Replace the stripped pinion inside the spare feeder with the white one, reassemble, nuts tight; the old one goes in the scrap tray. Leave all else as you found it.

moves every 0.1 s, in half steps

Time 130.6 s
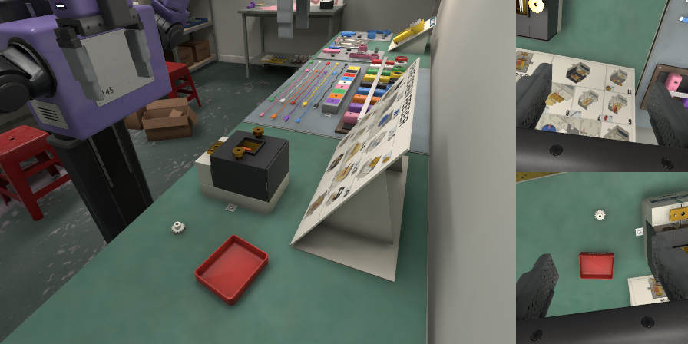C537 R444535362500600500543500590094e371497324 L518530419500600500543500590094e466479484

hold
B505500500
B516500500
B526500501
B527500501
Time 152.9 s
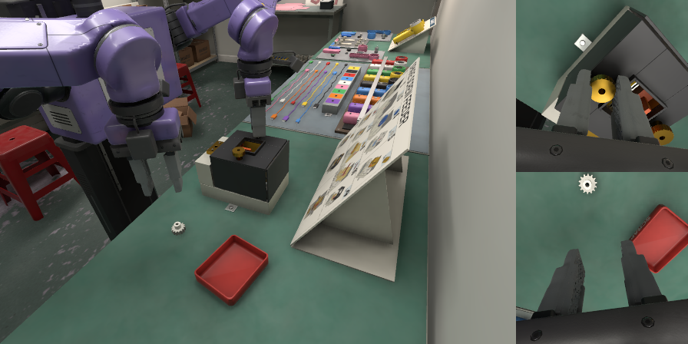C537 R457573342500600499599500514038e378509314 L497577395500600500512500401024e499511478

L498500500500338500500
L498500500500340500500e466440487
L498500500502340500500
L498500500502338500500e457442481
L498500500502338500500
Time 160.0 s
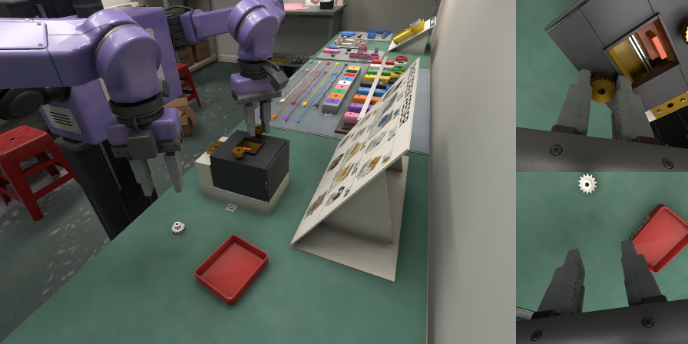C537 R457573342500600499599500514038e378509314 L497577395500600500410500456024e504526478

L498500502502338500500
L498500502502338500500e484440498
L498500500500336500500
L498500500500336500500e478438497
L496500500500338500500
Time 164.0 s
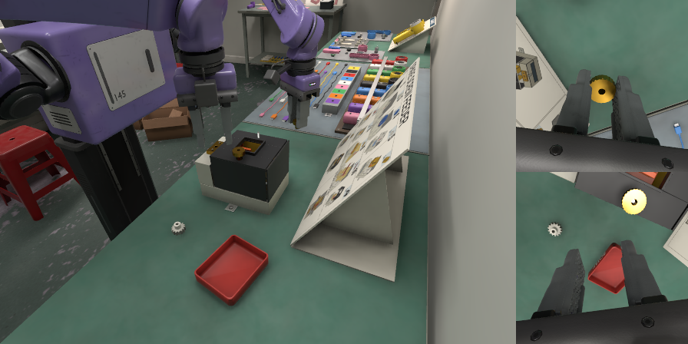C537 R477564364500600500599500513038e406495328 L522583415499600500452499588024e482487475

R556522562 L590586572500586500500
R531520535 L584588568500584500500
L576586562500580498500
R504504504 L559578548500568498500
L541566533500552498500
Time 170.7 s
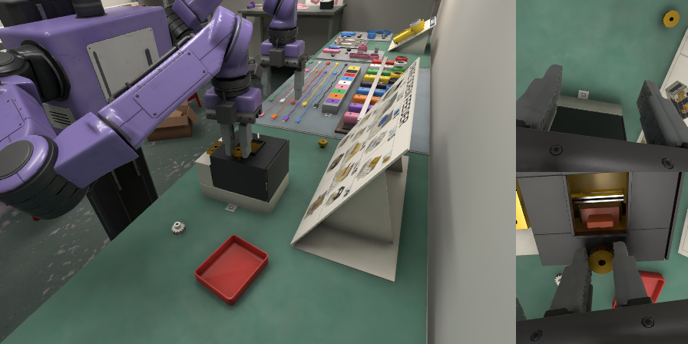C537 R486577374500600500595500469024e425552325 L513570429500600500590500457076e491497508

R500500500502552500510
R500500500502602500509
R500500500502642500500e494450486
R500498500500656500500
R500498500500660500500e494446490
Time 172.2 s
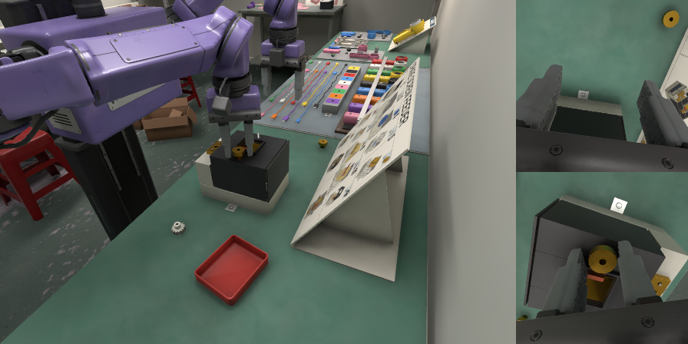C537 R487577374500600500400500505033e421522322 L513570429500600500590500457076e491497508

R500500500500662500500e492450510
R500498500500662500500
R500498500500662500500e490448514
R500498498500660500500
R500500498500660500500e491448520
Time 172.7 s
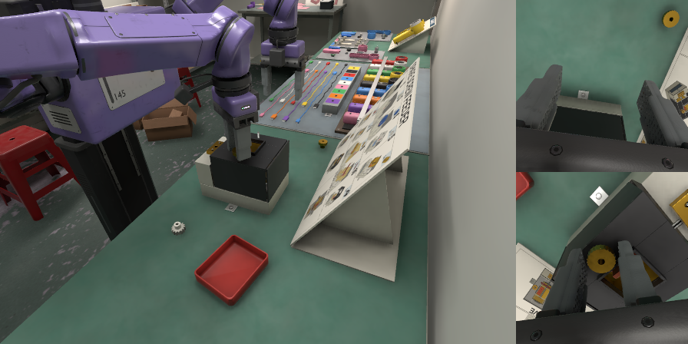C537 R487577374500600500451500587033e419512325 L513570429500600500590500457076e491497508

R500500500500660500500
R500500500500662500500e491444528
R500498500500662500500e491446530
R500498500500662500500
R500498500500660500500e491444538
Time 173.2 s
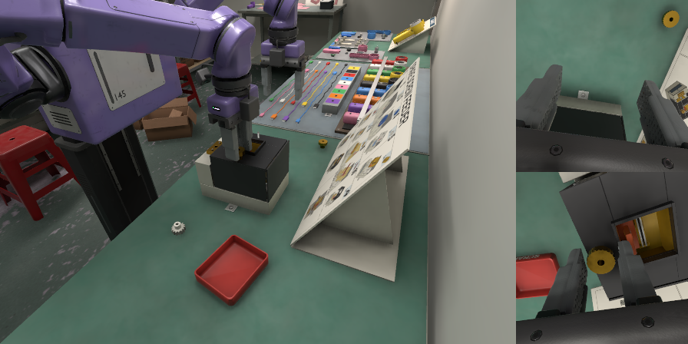C537 R486577374500600500566500575033e418501331 L513570430500600500590500457076e491497508

R500498500500660498500
R500500500500660498500e493444548
R498500500500662500500e494434568
R498500500500660500500e495416610
R500500500500652500500e494408648
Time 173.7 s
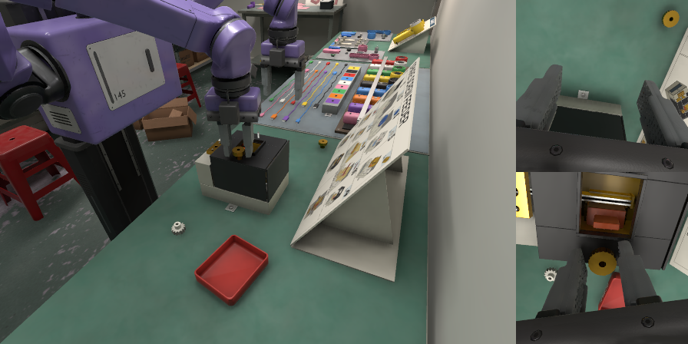C537 R486578374499600500597501474033e417487343 L513570429500600501590500457076e491497508

R502496498500612498500
R504496496500564498500e496464578
hold
hold
R500500498
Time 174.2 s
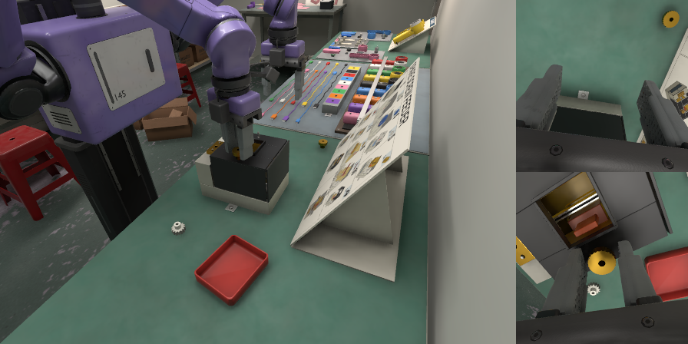C537 R486577374500600500573500431033e416479360 L513570430500600500590500457076e491497508

hold
hold
hold
R500500500500500500467
hold
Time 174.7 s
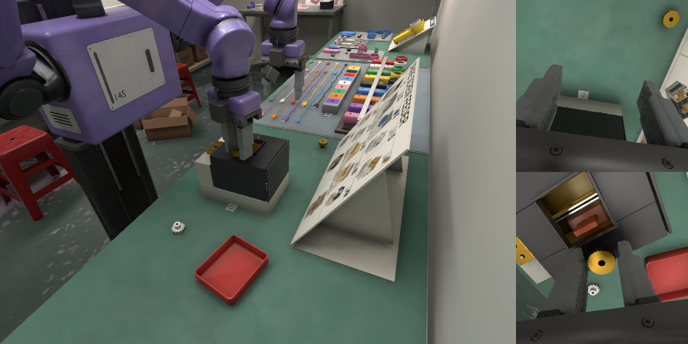C537 R486577374500600501573500431024e416479360 L513570430500600500590500457076e491497508

hold
hold
R500500500500492500500
R500500500500450500500e500502494
R500500500500402500500
R500500500500364500500e500524444
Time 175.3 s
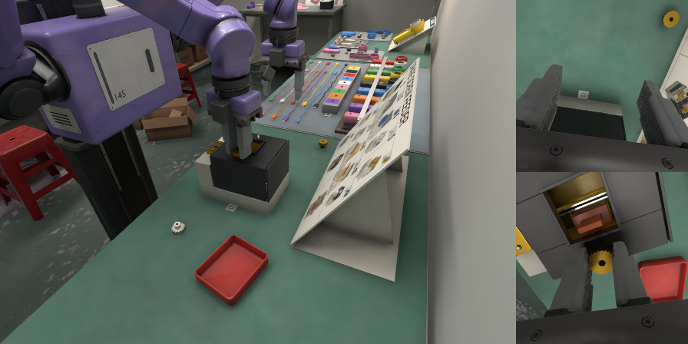C537 R486577374500600500586500448024e416479358 L513570430500600500590500457076e491497508

R500500500500348500500
R500500500500342500500e502544418
R500500500500340500500
R502500500500340500500e504554422
R502500500502340500500
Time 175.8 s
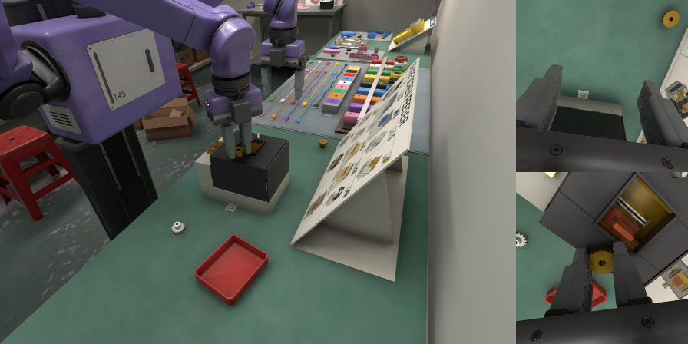C537 R486577374500600499586500552024e416487344 L513570429500600500590500457076e491497508

R502500500502340500500e504560434
R502500500502340500500
R502500500500338500500e506562446
R502500500500338500500
R502500500500338500500e507562456
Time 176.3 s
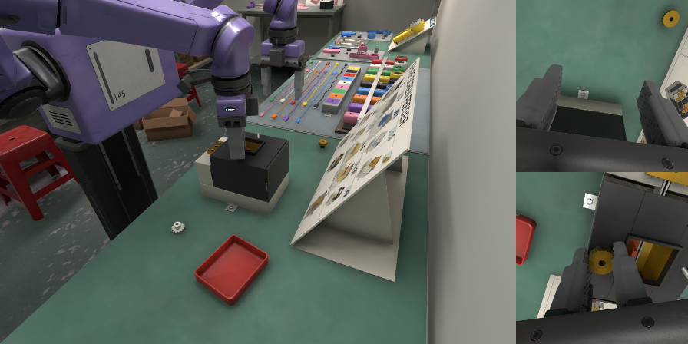C537 R486577374500600500491500600024e417499332 L513570429500600500590500457076e491497508

R502500500500340500500
R502500500500340500500e507562466
R502500502500340500500
R502500502500338500500e507560474
R502500502502338500500
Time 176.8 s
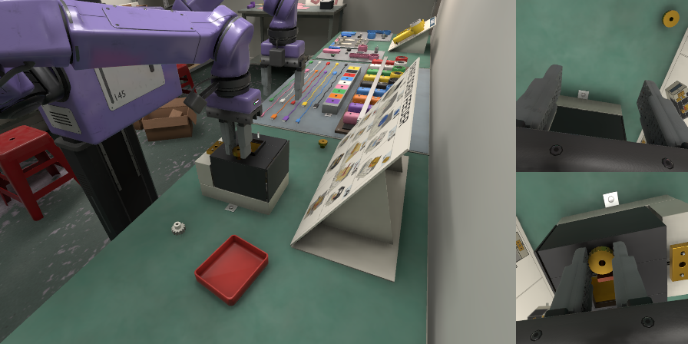C537 R486577374500600499407500536024e419510326 L513570429500600500590500457076e491497508

R502500502502338500500e507562478
R502500502500340500500
R500500502500340500500e510558486
R500500502500338500500
R500500502500338500500e510556492
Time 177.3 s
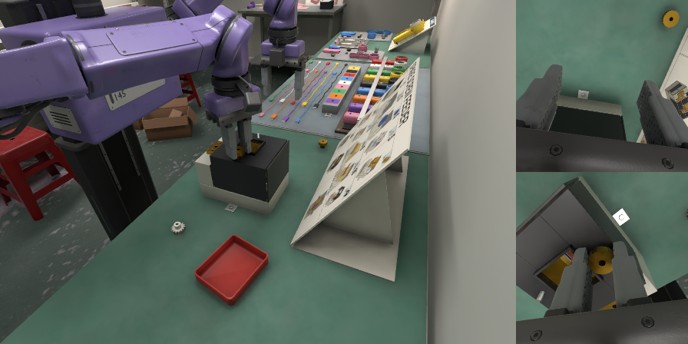C537 R486577374500600500427500432024e420521322 L513570429500600500590500457076e491497508

R500500502500338500500
R500500502500338500500e512556498
R500500502500338500500
R500500500500338500500e512556502
R500500500500340500500
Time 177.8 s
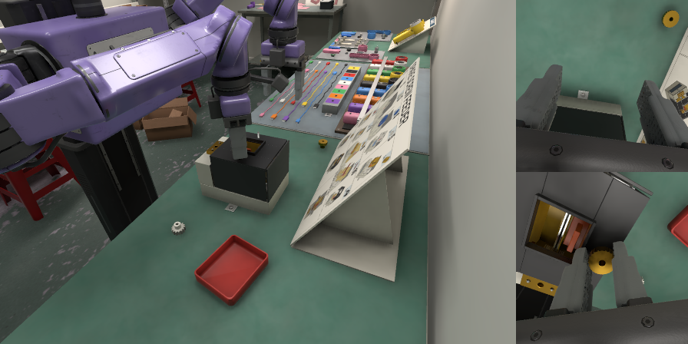C537 R486577374500600500530500405024e422532321 L513570429500600500590500457076e491497508

R500500500500340500500e510568506
R500500500500348500500
R500500500500388500500
R500500500500436500500
hold
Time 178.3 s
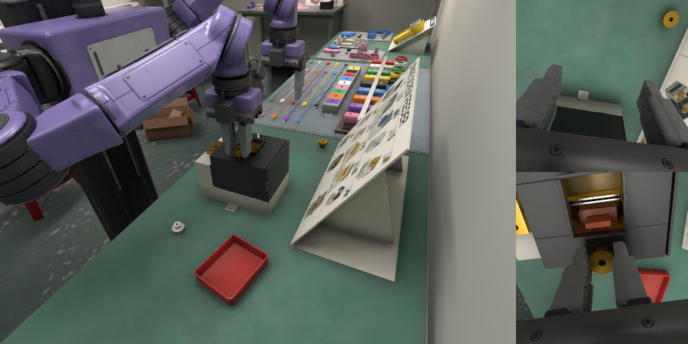C537 R486577374500600500593500462024e424542322 L513570430500600500590500457076e491497508

hold
hold
hold
R500500500500550500510e496488496
R500500500500600500509
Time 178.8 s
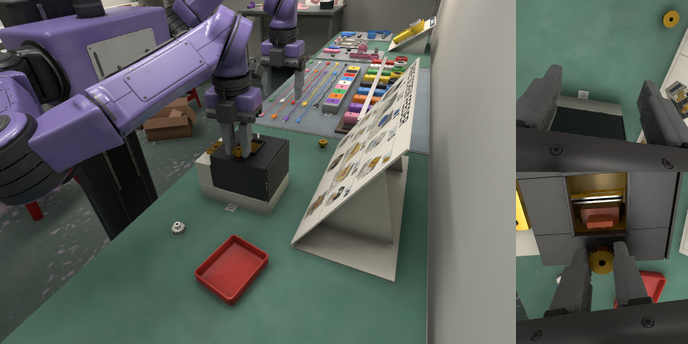C537 R486577374500600500593500464034e424542322 L513570430500600500590500457076e491497508

R500500500500640500500e490456492
R500498500500654500500
R500498500500660500500e490446496
R500498500500660500500
R500500500500662500500e492450500
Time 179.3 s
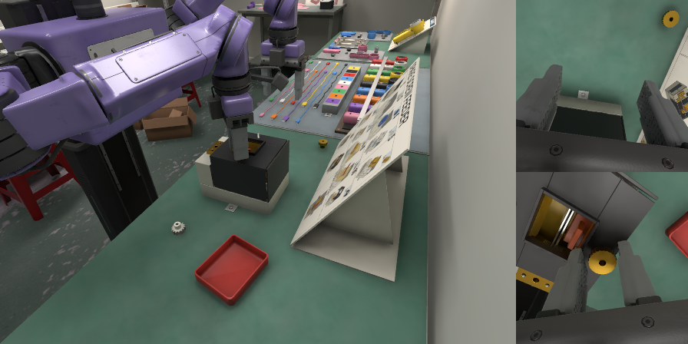C537 R486577374500600500517500402033e422532321 L513570430500600500590500457076e491497508

R500500500500662500500
R500500500500662500500e492450504
R500500498500660500500
R500500500500660500500e492450508
R500498500500660500500
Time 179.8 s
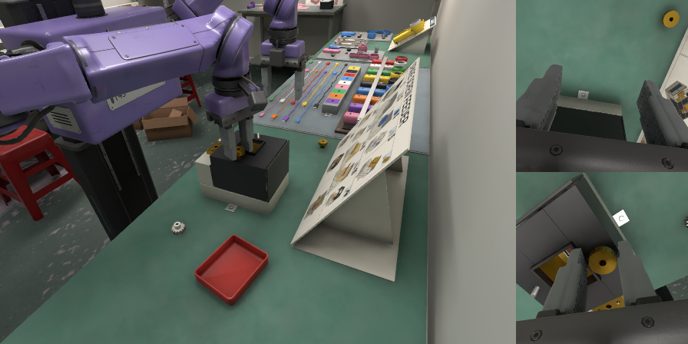C537 R486577374500600500419500442033e420521322 L513570429500600500590500457076e491497508

R500498500500662500500e492448514
R500498500500662500500
R500500500500662500500e493448518
R500500500500660500500
R500500500500660500500e493446524
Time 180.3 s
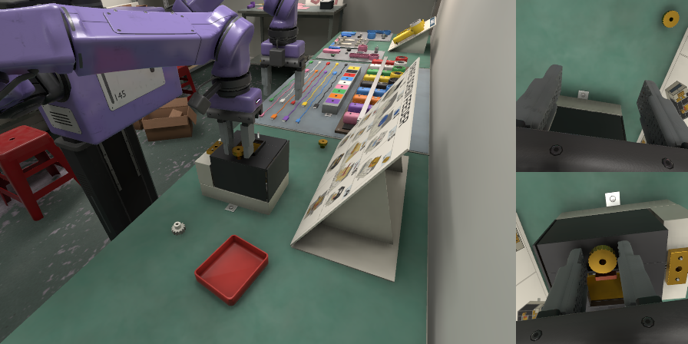C537 R487577374500600500407500538033e419510326 L513570430500600500590500457076e491497508

R500500500500660500500
R500498500500662500500e493444530
R500498500500662500500
R500498498500662500500e493444538
R500500498500660500500
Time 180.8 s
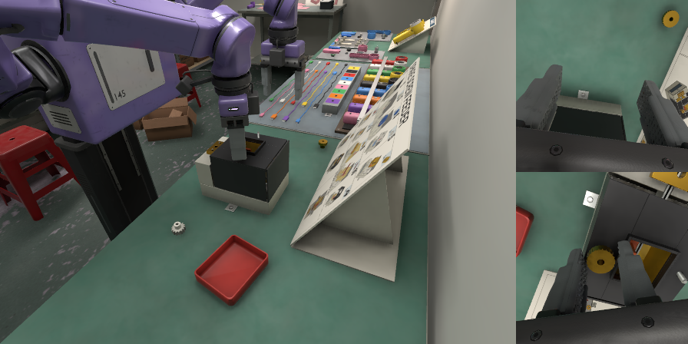C537 R487577374500600500493500600033e418498332 L513570429500600500590500457076e491497508

R500498500500660500500e493444548
R500498500500660500500
R500498500500662500500e494446558
R500500500500662500500
R500500500500662498500e494450570
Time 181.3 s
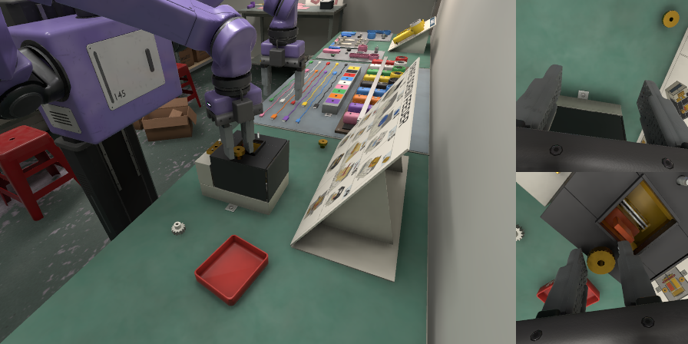C537 R486577374499600500592500539033e417487344 L513570430500600500590500457076e491497508

R500498498500660498500
R500498498500660500500e496458578
R500498500500652500500e499458596
R500500500500612500500
hold
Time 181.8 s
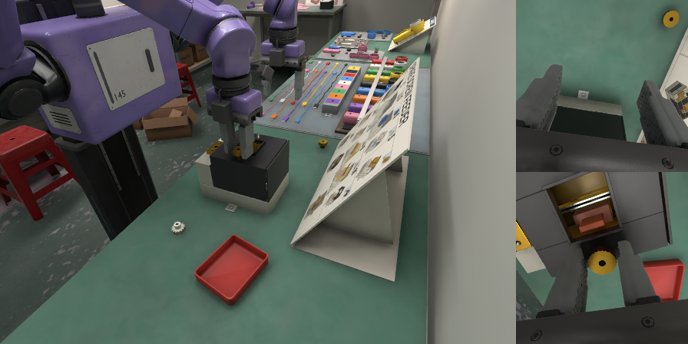C537 R486577374500600500579500439033e416478360 L513570429500600500590500457076e491497508

hold
R500500498
hold
hold
R500500500500500500467
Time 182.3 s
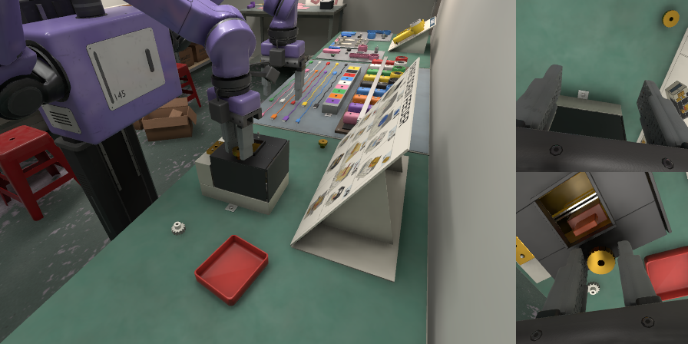C537 R487577374500600500573500431033e416478363 L513570429500600500590500457076e491497508

hold
R500500500
hold
R500500500500474500500
R500500500500426500500
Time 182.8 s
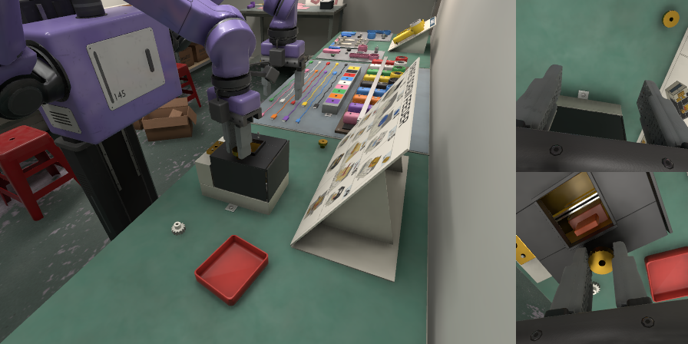C537 R486577374500600500574500433024e416478362 L513570430500600500590500457076e491497508

R500500500500380500500
R500500500500352500500e500532424
R500500500500344500500
R500500500500340500500e502548416
R502500500502340500500
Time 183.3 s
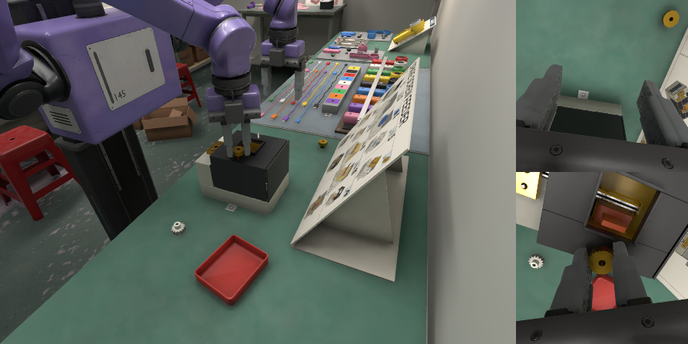C537 R486577374500600499598500520024e416483349 L513570429500600500590500457076e491497508

R502500500502340500500e504556422
R502500500502340500500
R502500500500340500500e506560436
R502500500500340500500
R502500500500340500500e507564448
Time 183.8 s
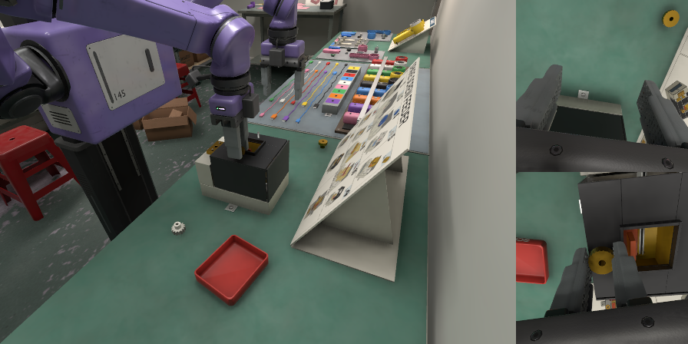C537 R486577374500600500535500594024e417495335 L513570429500600500590500457076e491497508

R502500500500338500500
R502500500500338500500e507562458
R502500500500338500500
R502500500500340500500e507560468
R502500502500340500500
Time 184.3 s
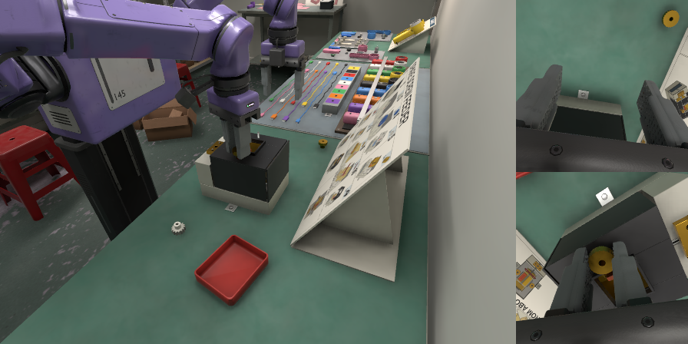C537 R486577374500600500423500564024e418506327 L513570429500600500590500457076e491497508

R502500502500340500500e509560476
R502500502500338500500
R502500502500338500500e509558482
R502500502500338500500
R500500502500338500500e510558488
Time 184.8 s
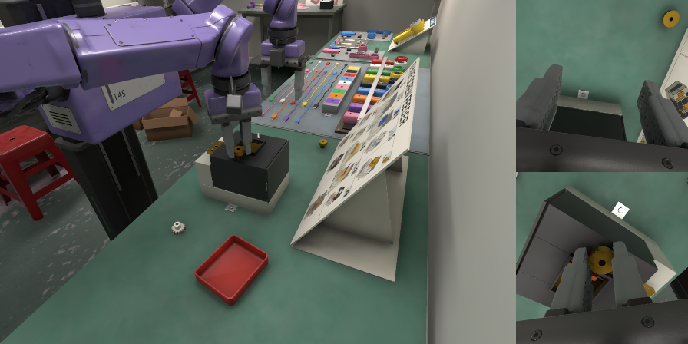C537 R486577374500600500409500459024e420518323 L513570429500600500590500457076e491497508

R500500502500338500500
R500500502500338500500e510558492
R500500502500340500500
R500500500500340500500e512556498
R500500500500340500500
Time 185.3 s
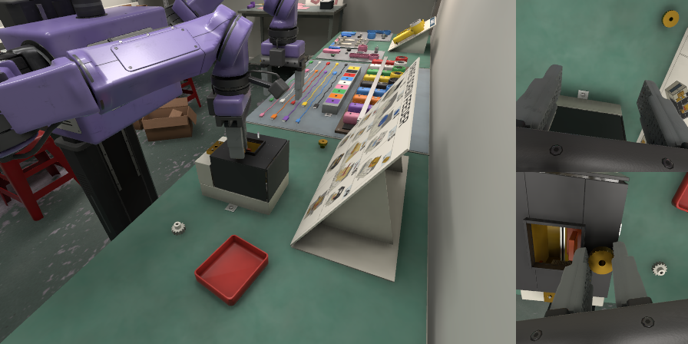C537 R486577374500600500497500400024e421528321 L513570429500600500590500457076e491497508

R500500500500338500500e508554500
R500500500500338500500
R500500500500338500500e510558506 Le500504500
R500500500500366498500
R500500500500414498500
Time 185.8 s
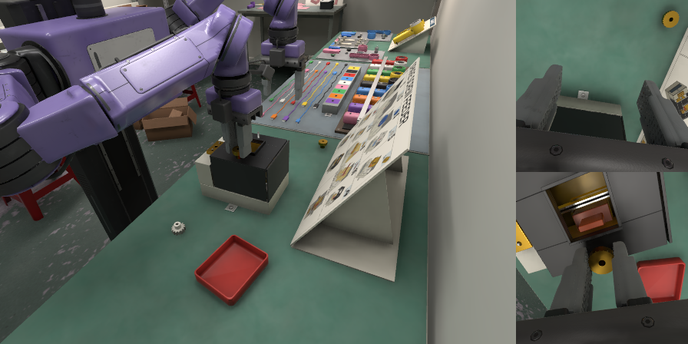C537 R486577374500600500583500444024e423539322 L513570430500600500590500457076e491497508

R500500500500458498500
hold
hold
hold
R500500500500550500510
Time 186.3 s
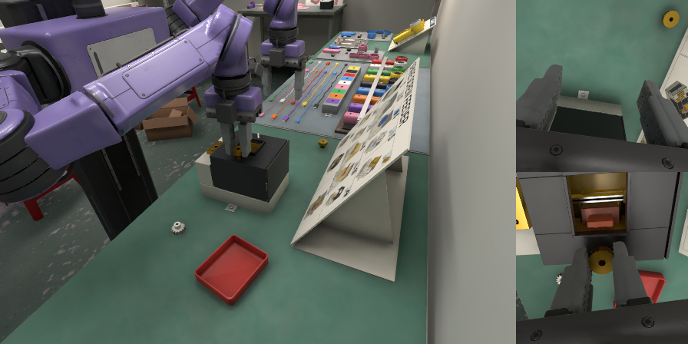C537 R486577374500600500595500468024e423541322 L513570430500600500590500457076e491497508

R500500500500600500509e496470496
R500500500500640500500
R500498500500654498500
R500500500500658498500e490444498
R500498500500660500500e490446500
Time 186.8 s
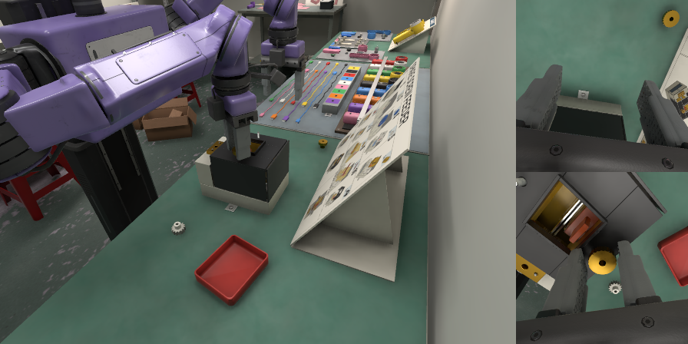C537 R486577374500600500539500408033e422532321 L513570429500600500590500457076e491497508

R500500500500662500500
R500498498500662500500e492448504
R500500500500662500500
R500498500500660500500e492450508
R500500500500660500500
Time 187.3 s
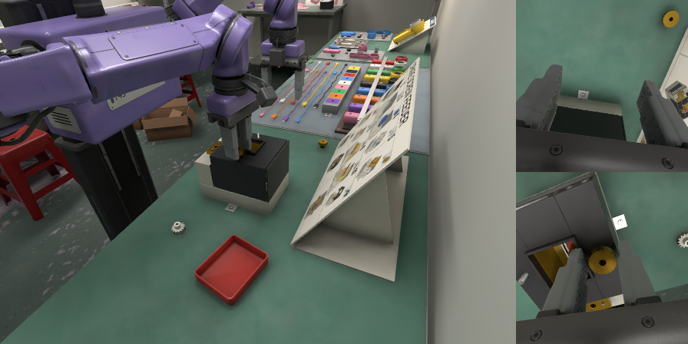C537 R486577374500600500434500425033e420521322 L513570429500600500590500457076e491497508

R500498500500662500500e492450512
R500498500500662500500
R500498500500662500500
R500500500500660500500e493446520
R500500500500660500500
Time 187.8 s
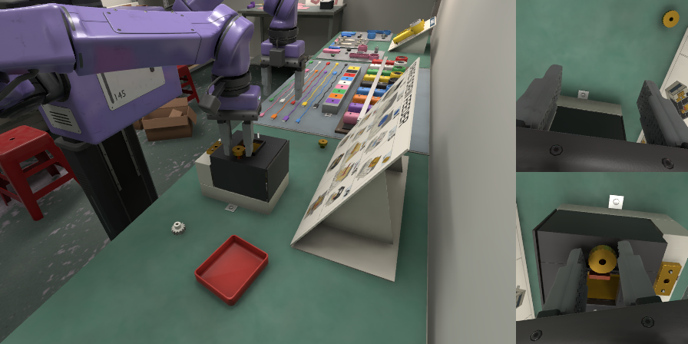C537 R487577374500600500404500527033e419510326 L513570429500600500590500457076e491497508

R500500500500660500500e493448526
R500500498500662500500
R500498500500662500500e493444534
R500498500500662500500
R500498500500660500500e493444542
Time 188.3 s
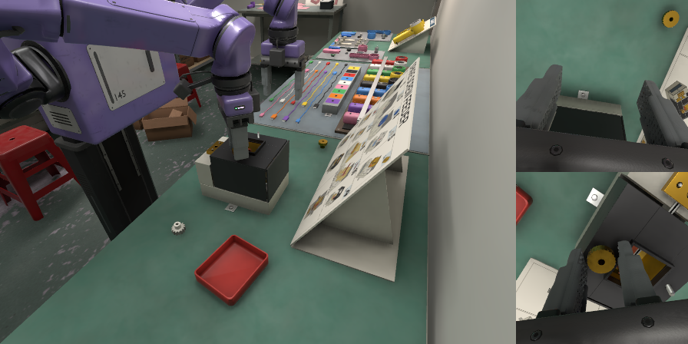C537 R486577374500600500482500598033e418499332 L513570429500600500590500457076e491497508

R500500498500660500500
R500500498500660500500e493444552
R500498500500662500500
R500498500500662500500e494446562
R500498500500662498500
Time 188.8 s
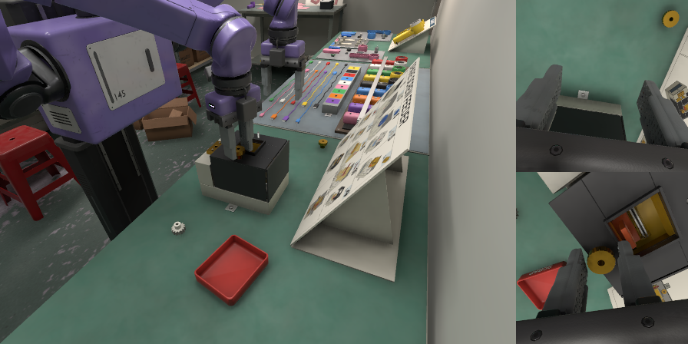C537 R486577374499600500581500559033e417487343 L513570429500600500590500457076e491497508

R500500500500660498500e494454572
R500500498500660500500
R500500500500660500500e498464580
R500498500500652500500
R500498500500612500500
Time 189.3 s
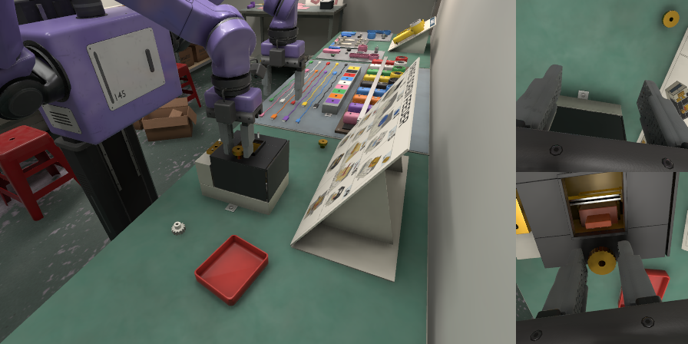C537 R486577374500600500589500454033e416479359 L513570430500600500590500457076e491497508

hold
hold
R500500498
hold
hold
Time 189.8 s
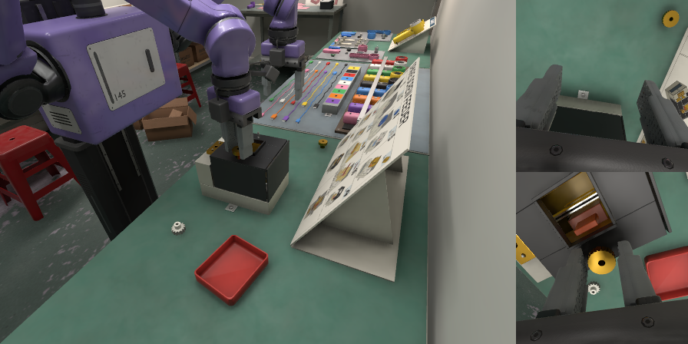C537 R486577374500600500573500431033e416477363 L513570429500600500590500457076e491497508

R500500500500500500467
hold
hold
hold
R500500500500474500500
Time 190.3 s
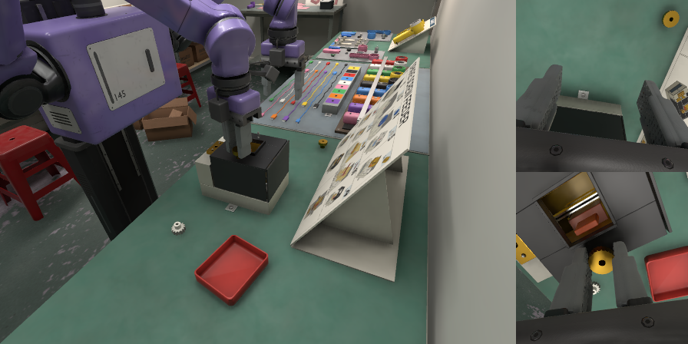C537 R486577374500600500573500431024e416477363 L513570430500600500590500457076e491497508

R500500500500426500500e499514456
R500500500500380500500
R500500500500354500500e502534418
R500500500500344500500
R500500500500340500500e504548416
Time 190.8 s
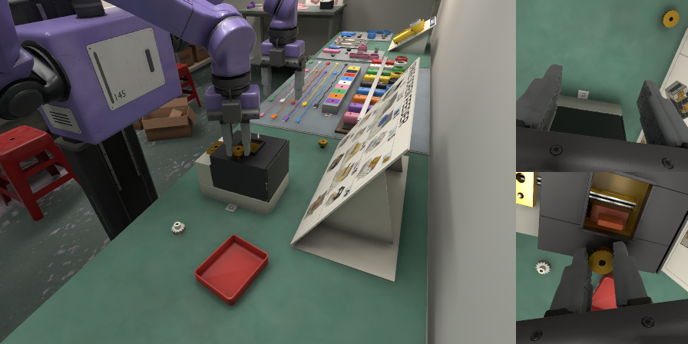C537 R486577374500600500600500498024e416482352 L513570429500600500590500457076e491497508

R502500500500340500500
R502500500500340500500e504556424
R502500500500340500500
R502500500500340500500e506560436
R502500500500338500500
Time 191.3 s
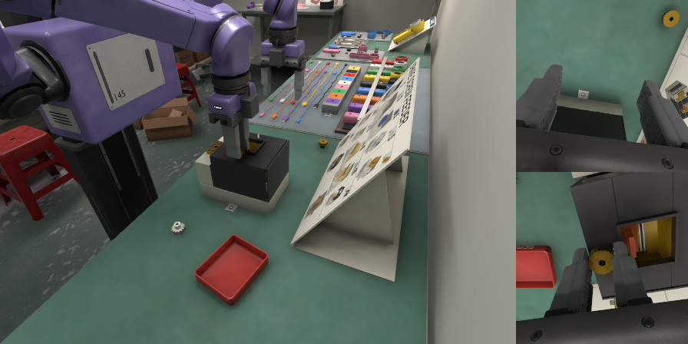C537 R486577374500600500535500594024e417492337 L513570429500600500590500457076e491497508

R502500500500338500500e507562450
R502500500500338500500
R502500500500340500500e507562460
R502500500500340500500
R502500500500340500500e509560468
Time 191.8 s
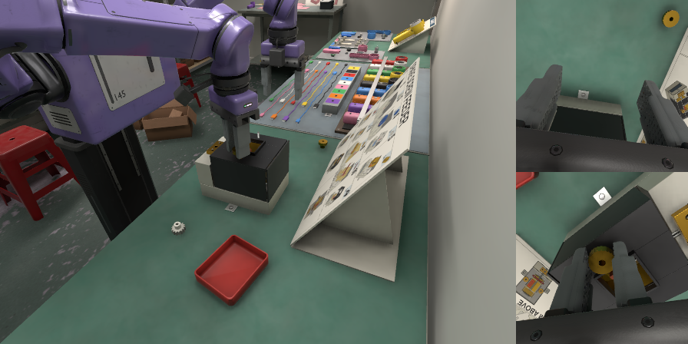C537 R486576374500600500440500580024e418504328 L513570429500600500590500457076e491497508

R502500500500340500500
R502500502500338500500e509560476
R502500502500338500500
R502500502500338500500e509558482
R502500502500340500500
